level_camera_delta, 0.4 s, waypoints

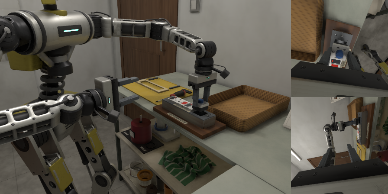R -39 217 608, 75 0 67, 0 100 0, 48. L 216 336 770, 0 100 0, -83 0 -56, 48. Base. Camera 1246, -1 37 93, 100 2 0

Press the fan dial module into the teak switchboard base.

R500500500500500500500 L502501498500500500490 B500500500
